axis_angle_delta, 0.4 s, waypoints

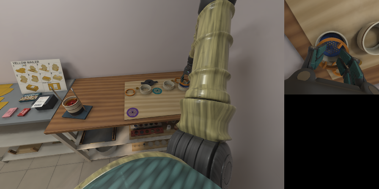R 404 -933 84, 1 0 -100, 98 21 1, 53. Base. Head -44 43. Camera 110 -81 677, 53 -50 -69, -69 -72 -1

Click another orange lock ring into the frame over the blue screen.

position: -0.5 1.1 -0.6; rotation: -0.36 0.55 -0.75 0.1; gripper: 5.3
base: 0.0 0.0 0.0
